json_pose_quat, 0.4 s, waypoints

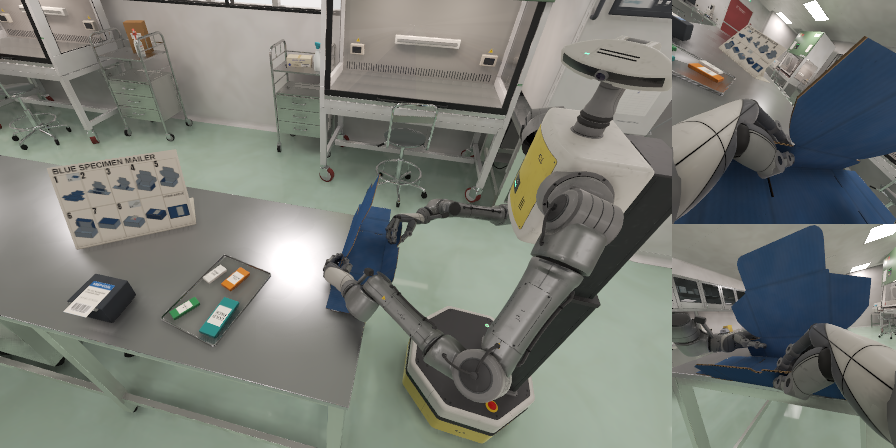R 443 -20 51, 22 80 -56, 90 5 43, 0, tips 17 42 134, 24 55 134, 6 57 135, -12 60 131. L 607 132 60, 4 -94 -34, -100 -2 -7, 0, tips 17 -42 133, 24 -55 134, 5 -59 137, -11 -64 130. Base. Camera 427 873 894, 20 -72 -66, -96 -29 3
{"right": {"position": [0.443, -0.020, 0.051], "rotation": [0.173, -0.533, -0.703, -0.437], "gripper": 0.000, "thumb": [0.017, 0.042, 0.134], "index": [0.024, 0.055, 0.134], "middle": [0.006, 0.057, 0.135], "ring": [-0.012, 0.060, 0.131]}, "left": {"position": [0.607, 0.132, 0.060], "rotation": [0.380, 0.570, -0.588, 0.431], "gripper": 0.000, "thumb": [0.017, -0.042, 0.133], "index": [0.024, -0.055, 0.134], "middle": [0.005, -0.059, 0.137], "ring": [-0.011, -0.064, 0.130]}, "base": [0.000, 0.000, 0.000]}

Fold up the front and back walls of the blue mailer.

{"right": {"position": [0.467, -0.020, 0.054], "rotation": [0.271, -0.598, -0.670, -0.346], "thumb": [0.012, 0.071, 0.121], "index": [0.023, 0.048, 0.131], "middle": [0.006, 0.048, 0.131], "ring": [-0.011, 0.056, 0.130]}, "left": {"position": [0.618, 0.131, 0.061], "rotation": [0.405, 0.605, -0.552, 0.406], "thumb": [0.014, -0.063, 0.124], "index": [0.022, -0.046, 0.130], "middle": [0.005, -0.043, 0.128], "ring": [-0.011, -0.063, 0.130]}}
